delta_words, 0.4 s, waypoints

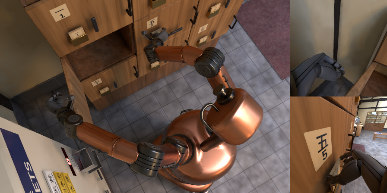R 45 1279 755, -34 68 65, 88 -1 48, 36, tips 13 6 105, 12 73 106, 5 37 53, -9 36 47. L -378 1097 350, -1 61 79, 100 0 1, 0, tips 12 -35 104, 16 -44 106, 5 -37 58, -8 -35 51. Camera 1471, -1 95 30, 100 1 0

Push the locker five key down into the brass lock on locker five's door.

R down 4 tipleft 1 close 15t500519498i502481499m500500501r500500500 L right 0t500496499i500503499m500500500r500500500
